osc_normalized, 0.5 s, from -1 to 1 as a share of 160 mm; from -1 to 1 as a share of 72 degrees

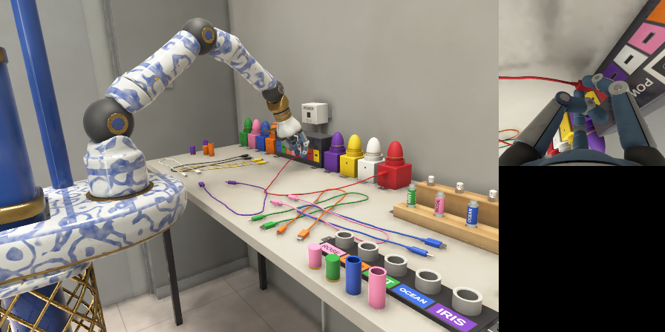R 699 111 54, 38 -3 -93, 93 -1 38, 20, tips 0 28 102, 13 1 145, -13 2 145. Base. Camera -71 -895 360, 47 84 -26, 86 -50 -7

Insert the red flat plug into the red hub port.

[0.024, 0.002, -0.001, 0.001, -0.003, 0.000, 0.92, 0.000, 0.000, 0.000, 0.000, 0.000, 0.000, 0.000, 0.000, 0.000, 0.000, 0.000, 0.000]
